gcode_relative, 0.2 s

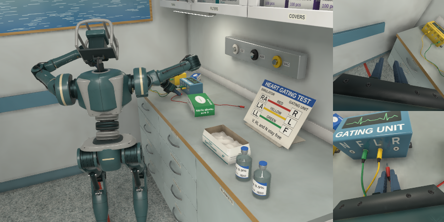R 359 -462 22, 30 -66 -69, -90 -43 2, 11. L 510 73 223, 66 -31 -68, -43 -90 0, 28. Base. Camera -1596 -229 722, 92 -7 -39, -10 -99 -6

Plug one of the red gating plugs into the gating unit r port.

T1 G91 G1 X-12.8 Y-5.5 Z10.2 A-1.0 B2.2 C-4.5 S0.0
